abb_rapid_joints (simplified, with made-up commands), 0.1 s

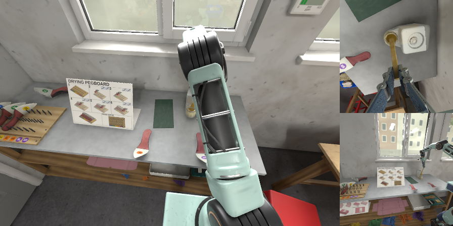R joints -23 52 -27 61 5 72 95, 656 25 256, 0 -29 -96, 100 -3 1, 13. Torso joints 410. Base. Head 6 49. Camera -2 143 764, 66 7 -75, 10 -99 0
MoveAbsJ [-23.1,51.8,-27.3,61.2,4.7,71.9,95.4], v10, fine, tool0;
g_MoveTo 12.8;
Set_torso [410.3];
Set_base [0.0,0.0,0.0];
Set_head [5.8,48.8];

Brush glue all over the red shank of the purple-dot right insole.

MoveAbsJ [-23.5,51.8,-27.5,61.0,4.4,72.2,95.7], v20, fine, tool0;
g_MoveTo 9.2;
Set_base [0.0,0.1,0.0];
Set_head [5.6,48.7];
